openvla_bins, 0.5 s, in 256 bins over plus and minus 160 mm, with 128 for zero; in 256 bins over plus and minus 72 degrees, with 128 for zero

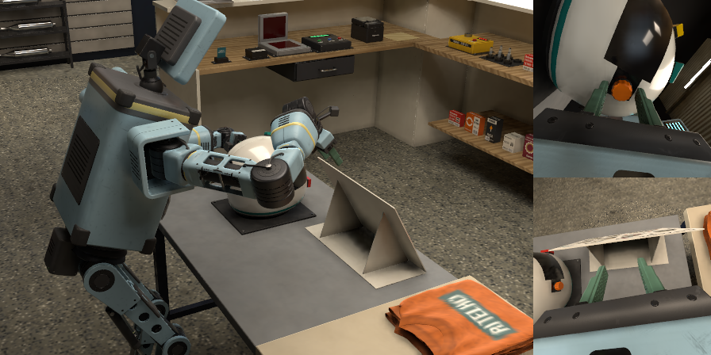R 194 -58 1972, 51 59 63, 54 35 -77, 50. L -75 -81 2499, 43 38 -82, 20 -92 -32, 45. Base. Camera 1139, 0 -91 -42

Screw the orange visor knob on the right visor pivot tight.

128 128 128 128 128 128 116 127 128 128 85 90 211 105 128 128 128
